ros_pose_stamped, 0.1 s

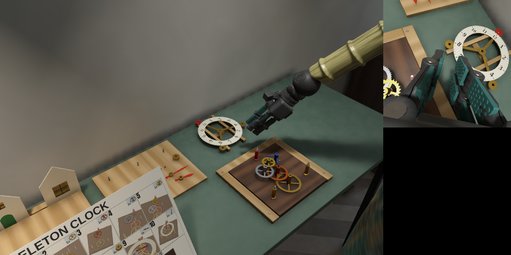R 752 -314 130, 37 52 -77, 80 -59 -1, 20. Base. Camera 79 381 918, 65 -41 -64, -56 -83 -3
pose: {position: {x: 0.7520, y: -0.3143, z: 0.1300}, orientation: {x: -0.840, y: -0.421, z: -0.302, w: 0.160}}
gripper: {position: 0.0205}
base: {forward: 0.0000, left: 0.0000, turn_left: 0.000}

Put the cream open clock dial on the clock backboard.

pose: {position: {x: 0.7855, y: -0.3078, z: 0.1224}, orientation: {x: -0.874, y: -0.387, z: -0.267, w: 0.123}}
